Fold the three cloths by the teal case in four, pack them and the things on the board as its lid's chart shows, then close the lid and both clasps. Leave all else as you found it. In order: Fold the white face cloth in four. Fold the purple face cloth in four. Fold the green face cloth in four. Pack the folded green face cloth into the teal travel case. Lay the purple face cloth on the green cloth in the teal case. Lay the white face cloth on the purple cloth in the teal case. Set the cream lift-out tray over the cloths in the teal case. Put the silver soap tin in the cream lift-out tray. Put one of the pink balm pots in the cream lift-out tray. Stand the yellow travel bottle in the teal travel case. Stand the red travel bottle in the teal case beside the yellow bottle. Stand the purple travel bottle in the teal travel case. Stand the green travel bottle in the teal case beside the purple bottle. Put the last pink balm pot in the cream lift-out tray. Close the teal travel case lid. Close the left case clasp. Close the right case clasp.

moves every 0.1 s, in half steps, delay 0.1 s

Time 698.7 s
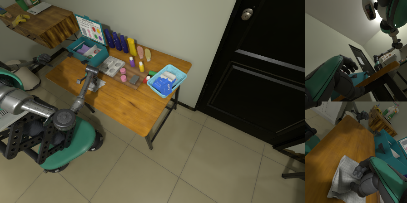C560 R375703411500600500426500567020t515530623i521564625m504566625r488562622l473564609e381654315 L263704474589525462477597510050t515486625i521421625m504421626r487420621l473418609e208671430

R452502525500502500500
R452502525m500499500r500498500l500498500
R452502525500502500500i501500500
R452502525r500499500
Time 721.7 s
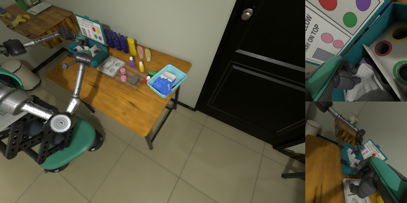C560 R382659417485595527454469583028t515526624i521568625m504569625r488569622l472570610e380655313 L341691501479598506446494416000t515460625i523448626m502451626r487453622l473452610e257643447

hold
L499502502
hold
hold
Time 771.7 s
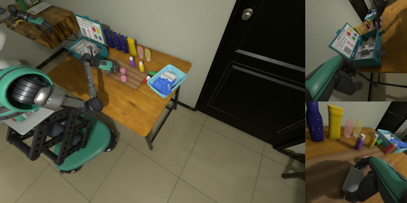C560 R406700440498596527600500507071t515502625i524587625m506588626r490540566l479539560e399676345 L280659511518598500402518498021t515471625i521435625m504435625r487434622l472432609e213620438

Rm500495500
Rt500505500i500497500m500499499
Rt500519500i499491500m500495499r500500498l500500498
Rt501530498i499486499m500490498r500500497
Rt502531498i499485499m500486498l501500497
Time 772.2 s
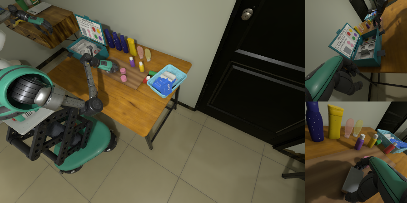C560 R405700440498596527600500507069t515502625i524586625m506586625r490540565l479539559e399676345 L280659511518598500402518498021t515471625i521435625m504435626r487434622l472432609e213620438

Rt502531497i499483498m500485497r500500497
Rt502530497r500500497l501501498
Ri499483499m499485497l500500498
Rr500500497l500500498
hold
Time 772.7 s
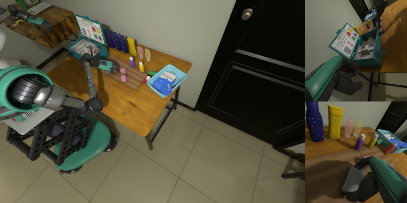C560 R406700440498596527600500507067t515504625i524585625m506585625r490540561l479540555e399676345 L280659511518598500402518498021t515471625i521435625m504435626r487434622l472432609e213620438

Rr500501497l500501498
hold
hold
Rr499501499l500501498
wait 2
R501494498t503530497r500501499
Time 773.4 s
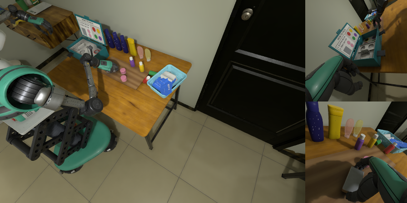C560 R405700440498596527600500507067t515504625i524585625m506585625r490541557l478541552e399676345 L280659511518598500402518498021t515471625i521435625m504435626r487434622l472432609e213620438

R501486498
R500478500
R498474499e509492508
R498470499
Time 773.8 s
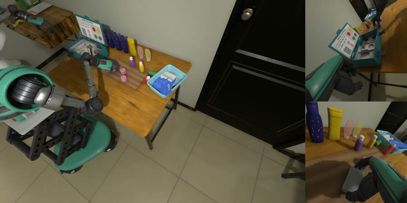C560 R406697440498596527600500507067t516504625i524585625m506585625r490542556l478542551e400676345 L280659511518598500402518498021t515471625i521435625m504435626r487434622l472432609e213620438

R500470500499498502500
R500476500
R500482500
hold
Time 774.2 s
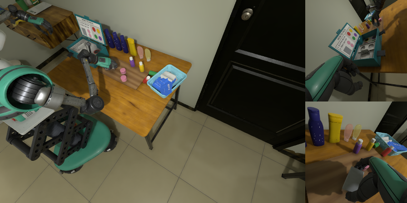C560 R405692440497596527600500508067t516504625i524585625m506585625r490542556l478542551e401674347 L280659511518598500402518498021t515471625i521435625m504435625r487434622l472432609e213620438

hold
hold
R500488500503494499500
R498476504503488499500t501530497i498483498r500501499
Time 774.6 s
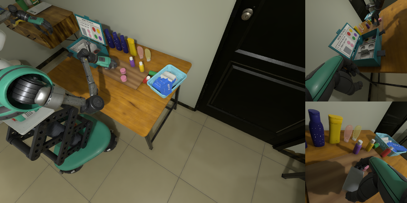C560 R405690440497596527600500510067t516504625i524585625m506585625r490542556l478542551e402674347 L280659511518598500402518498021t515471625i521435625m504435626r487434622l472432609e213620438

R495462507500480500500
R491456511500474500500
R487456516501470498500
R486460518501470498500
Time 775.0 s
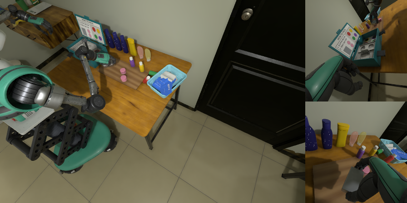C560 R404683442494596527597500524067t516504625i523585625m506585625r490543556l478542551e404672348 L280659511518598500402518498021t515471625i521435625m504435626r487434622l472432609e213620438

R482466521500470500500
R477468523500472500500
R472474525500472500500
R466476529502470501500e507486520
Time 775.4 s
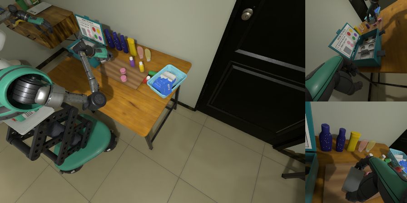C560 R400676446489596525590499544067t516504625i523585625m506585625r490543556l478542551e406670351 L280659511518598500402518498021t515471625i521435625m504435626r487434622l472432609e213620438

R463480532502470501500
R462482534500472500500t500531497m500486498
R465488531500476500500
R473492523500482500500
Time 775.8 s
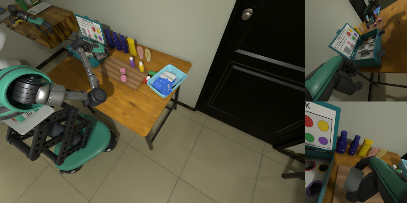C560 R392673453483596522579500561067t515504625i523585625m506585625r490543556l478542551e406667356 L280659511518598500402518498021t515471625i521435625m504435625r487434622l472432609e213620438

R485496511
hold
hold
hold
R490498509502498501500
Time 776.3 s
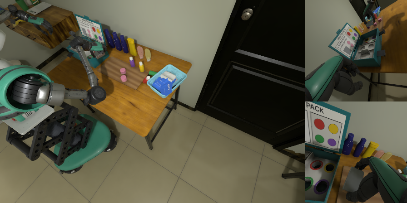C560 R389672455482596521575500566066t514504624i523585625m506585625r490543556l478542551e405667358 L280659511518598500402518498021t515471625i521435625m504435625r487434622l472432609e213620438

R475496518500496500500
R459494530500492500500
R449492537500492500500
R443492541500490500500
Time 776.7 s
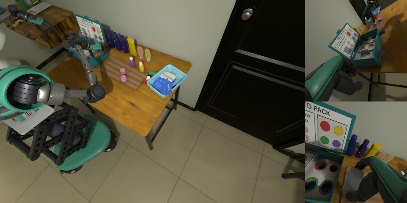C560 R384672459481596521573500568066t514504624i523585625m506585625r490543556l478542551e403667362 L280659511518598500402518498021t515471625i521435625m504435626r487434622l472432609e213620438

R443492543500490500500
R444494544500490500500
R445496542502490501500e478484541
R445496542502490501500e492472540
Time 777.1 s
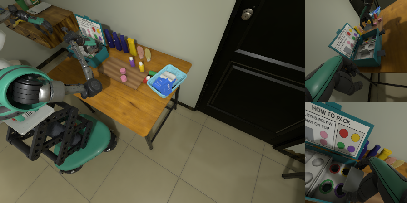C560 R373671468480596519568500573066t514504624i523585625m506585625r490543556l478542551e397665372 L280659511518598500402518498021t515471625i521435625m504435626r487434622l472432609e213620438

R444496544502490501500e491468542
R444496544500492500500
R443498543500492500500t503530497
R442498545500494500500
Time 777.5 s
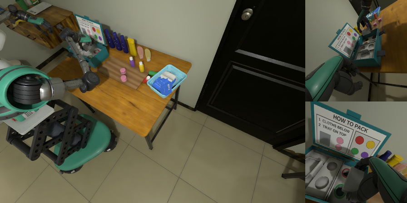C560 R361670477479596518563500577066t514504624i523585625m506585625r490543556l478542551e394659381 L280659511518598500402518498021t515471625i521435625m504435626r487434622l472432609e213620438

R443500547502494501500
R443500547502494501500e462472538
R444502546e475458539
R444500546500496500500e481446540
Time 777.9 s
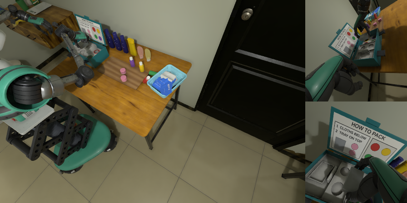C560 R349671487478596516559500580067t515503625i523585625m506585625r490543556l478542551e385655389 L280659511518598500402518498021t515471625i521435625m504435626r487434622l472432609e213620438

R446502545500496500500e479444539
R449504544502494501500e476444536
R452508541e471446531
R455516540502498501500e464452528
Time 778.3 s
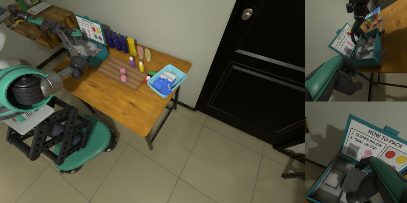C560 R338672496478596516557500582067t515503625i523585625m506585625r490543556l478542551e380643397 L280659511518598500402518498021t515471625i521435625m504435626r487434622l472432609e213620438

R459528535e458460523
R469532528e463470517
R481526520e472478510
R492518509e485490505
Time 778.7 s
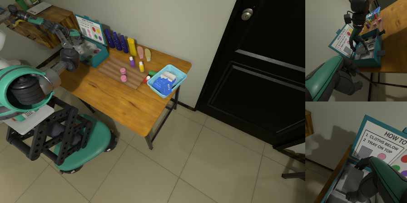C560 R329677504477596516556499583067t515503625i523585625m506585625r490543556l478542551e372635402 L280659511518598500402518498021t515471625i521435625m504435625r487434622l472432609e213620438

R497504503
hold
hold
hold
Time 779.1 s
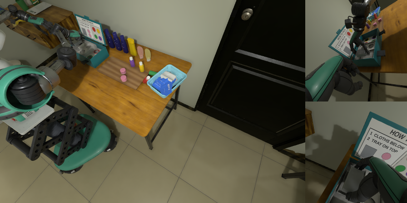C560 R328679505477596516556499583067t515503625i523585625m506585625r490543556l478542551e369633403 L280659511518598500402518498021t515471625i521435625m504435625r487434622l472432609e213620438

hold
R500510500
R500518504
R499524506498498499500e490496502
R500522504e491492505
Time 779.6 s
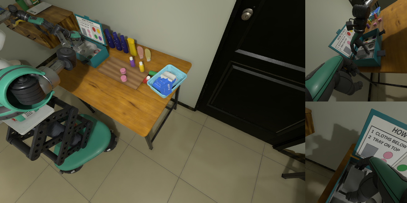C560 R328681506477596516556500583067t515503625i523585625m506585625r490543556l478542551e369634403 L280659511518598500402518498021t515471625i521435625m504435626r487434622l472432609e213620438

R499512502
hold
hold
hold
hold
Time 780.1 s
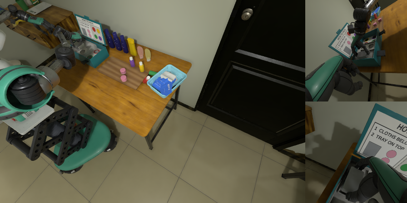C560 R328684506477596515555500583067t515503625i523585625m506585625r490543556l478542551e367633403 L280659511518598500402518498021t515471625i521435625m504435626r487434622l472432609e213620438

R500502500
R500506500499502502500e499494502
R500508500t501531497i500483499e499492502
R502506501e499492502
R500506500
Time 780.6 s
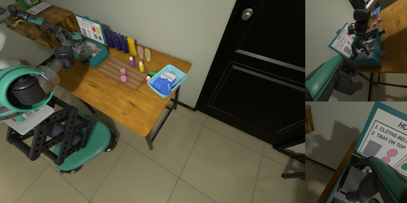C560 R328685506477596515556501583067t515503625i523585625m506585625r490543556l478542551e367632403 L280659511518598500402518498021t515471625i521435625m504435625r487434622l472432609e213620438

R501506498
R501506498
R500506500
R500508500
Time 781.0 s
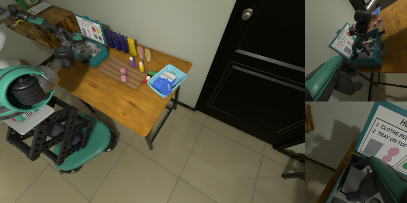C560 R328687506477596515556501583067t514504624i524585625m506585625r490543556l478542551e367632403 L280659511518598500402518498021t515471625i521435625m504435625r487434622l472432609e213620438

R501506498
R500498500
R500498500
hold
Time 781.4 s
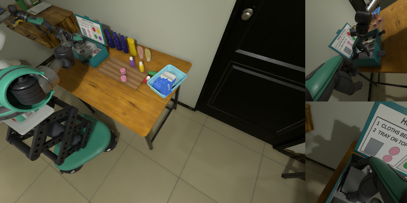C560 R328687506477596515556500583066t514504624i524585626m506585625r490543556l478542551e366632403 L280659511518598500402518498021t515471625i521435625m504435626r487434622l472432609e213620438

hold
hold
Rt503531497i498483498
Rt503528498i498485499m500487498
Rt501513500i499493499m500494499
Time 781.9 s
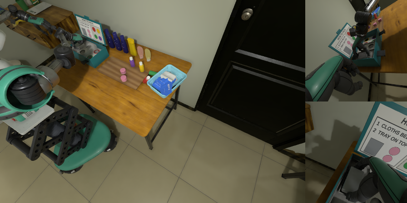C560 R328687506477596515556501583067t515504624i524585625m506585625r490543556l478542551e366632403 L280659511518598500402518498021t515471625i521435625m504435625r487434622l472432609e213620438

Rt499500500i501500500m500501500
Rt499499500i501501500
Rt499499500i500502500m500502500
Rt500499500i500502500m500502500
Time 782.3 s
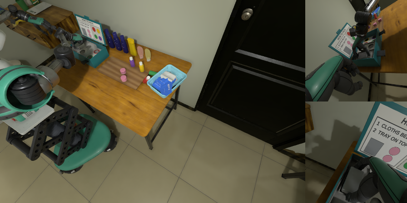C560 R328687506477596515556501583071t514501624i525587625m506587625r490543556l478542551e366632403 L280659511518598500402518498021t515471625i521435625m504435626r487434622l472432609e213620438

Rt500497500i500504500m500504500
Rt501496500i500506500m500507500r500498504l500500503
Rt501498500m500505500r500499503l500499503
Rt501501500r500498507l501498506
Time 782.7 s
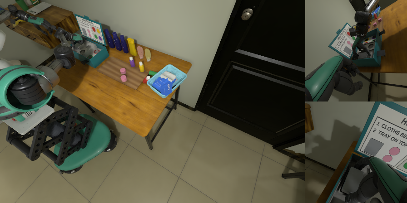C560 R328687506477596515556501583080t515497624i524592625m507593626r490542558l478541552e366632403 L280659511518598500402518498021t515471625i521435625m504435625r487434622l472432609e213620438

Rt500503500r500499504l500499503
Rt500502500l500500503
Rr500500502l500500502
R501498498
Ri499500500r500500502
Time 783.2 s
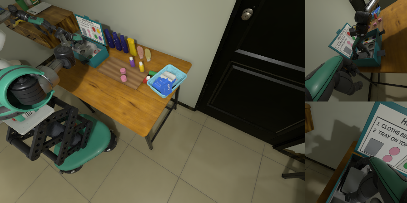C560 R328687506477596515556501583079t515500624i524593625m507594625r490540563l478540558e366632403 L280659511518598500402518498021t515471625i521435625m504435625r487434622l472432609e213620438

Rr500500502l500500501
hold
hold
R500482500r500500501l501499501
R500462500
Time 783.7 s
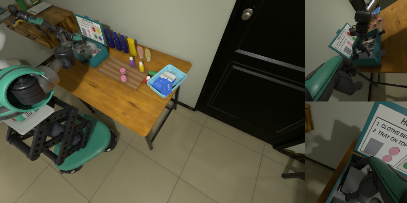C560 R328687506477596515556501583079t515500624i523593625m507594625r490540565l478540559e367632403 L280659511518598500402518498021t515471625i521435625m504435625r487434622l472432609e213620438

R501446498e513468505
R502442494501500498500e518460508
R513446484499500497500
R524458473497500497500
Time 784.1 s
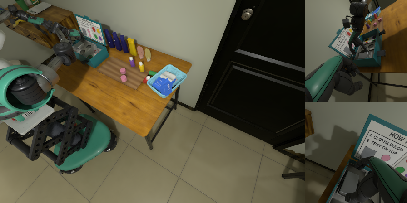C560 R328676506478596515556500583079t515500624i523593625m507594625r490540566l479539560e370627404 L280659511518598500402518498021t515471625i521435625m504435626r487434622l472432609e213620438

R522474479497500497500
hold
R499498497
hold
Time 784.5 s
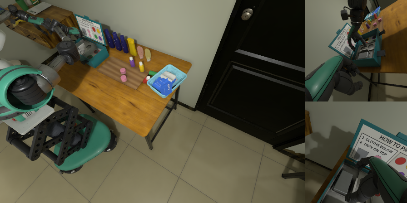C560 R332672502479597514556500583079t515500624i523593625m507594625r490540566l479539560e376624403 L280659511518598500402518498021t515471625i521435625m504435626r487434622l472432609e213620438

R504498495t500503500i500497500m500497500
R524488475499500497500t500509500i500491500m500492500
R546478452497500497500t500502500i500499500m500499500
R557480442495500496500t500509500i500496500m500496499r500500499l500500499
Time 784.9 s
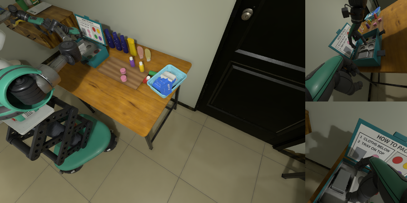C560 R335671499481597514556500583068t515505624i523588625m507589625r490540566l479539560e379624403 L280659511518598500402518498021t515471625i521435625m504435625r487434622l472432609e213620438

R558488440495500496500t500502500i500497500m500498500r499500500l500501500e578492470
R554494445497498497500t500504500i500495500m500495500l500501500e572490468
R554498449497500497500t500503500i500496500m500495500l500500501
R554500449497500497500t500509500i500496500r500500499l500500499
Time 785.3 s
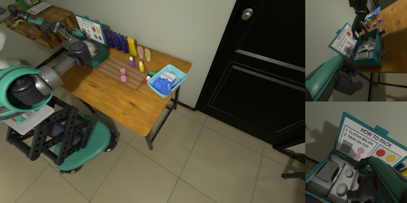C560 R347668487483598512556500583061t515509624i523585625m506586625r490540566l479540560e396623397 L280659511518598500402518498021t515471625i521435625m504435625r487434622l472432609e213620438

R554500449497500497500t501520498i500491500m500492499r501500497l500500497
R554500449497500497500t500502500i500498500m500498500r501500500l501500500
R554502449497500497500t500494500i500502500m500501500r500500501
R554502449497500497500l500500501e549496456
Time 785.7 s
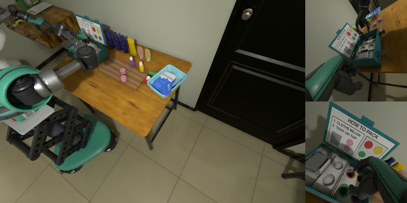C560 R358669477485598511556499583045t516520624i523579625m506580625r490540565l479539559e408624388 L280659511518598500402518498021t515471625i521435625m504435626r487434622l472432609e213620438

R556502450497500497500l500500501e546492452
R556502450496502498500
R554502449496502498500
R554504449497500497500
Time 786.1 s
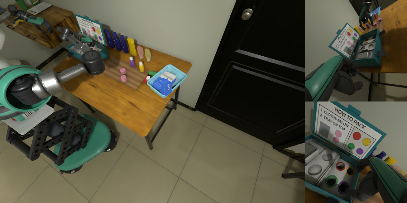C560 R371669465487599509557500582055t515512624i523582625m507582625r490540566l479539560e420623375 L280659511518598500402518498021t515471625i521435625m504435625r487434622l472432609e213620438

R556504450497500497500
R558504451497500497500e536492441
R558504451497500497500
R557502453497500497500
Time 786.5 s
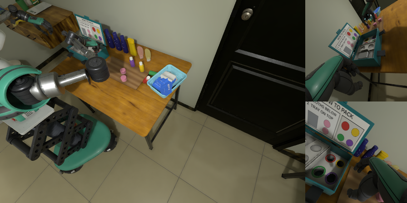C560 R381670456490599508557500582055t515512624i523582625m507582625r490540566l479539560e426623366 L280659511518598500402518498021t515471625i521435625m504435626r487434622l472432609e213620438

R555502452
R557504453497502497500
R557506453
R559506453495502496500
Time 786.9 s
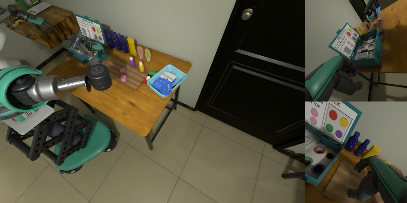C560 R395671445492599506558500582055t515512624i523582625m507582625r490540566l479539560e432622349 L280659511518598500402518498021t515471625i521435625m504435626r487434622l472432609e213620438

R562508452e513488434
R562510450497502497500e509488432
R564512451498502495500e507488431
R564514451496502494500e504492434
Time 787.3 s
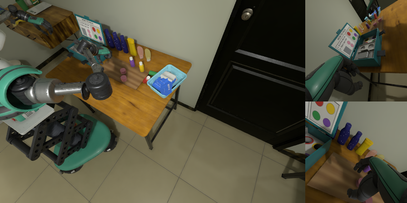C560 R408673434495600504559500581055t515512624i523582625m507582625r490540566l479539560e434620335 L280659511518598500402518498021t515471625i521435625m504435625r487434622l472432609e213620438

R562518452
R558520455497500497500
R557522457497502497500
R551522461495502496500
